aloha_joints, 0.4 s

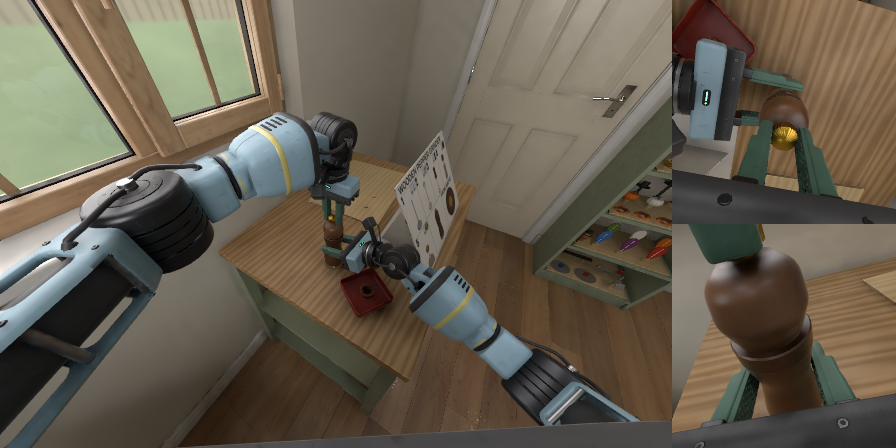R joints 55 20 -42 88 -121 32 -25, 608 -10 80, 58 75 -33, 79 -61 0, 46. L joints 113 -4 -86 47 -94 93 -164, 605 -15 187, 0 1 -100, 57 82 0, 23. Torso joints 432. Base. Camera 182 -4 566, 72 -3 -69, -4 -100 0
[1.971, -0.064, -1.498, 0.814, -1.635, 1.620, -2.870, 0.21, 0.958, 0.348, -0.739, 1.544, -2.112, 0.552, -0.442, 0.42, 0.432, 0.000, 0.000, 0.000]

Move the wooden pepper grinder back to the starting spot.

[1.968, -0.062, -1.499, 0.818, -1.636, 1.617, -2.864, 0.35, 0.960, 0.348, -0.739, 1.543, -2.112, 0.555, -0.440, 0.33, 0.432, 0.000, 0.000, 0.000]
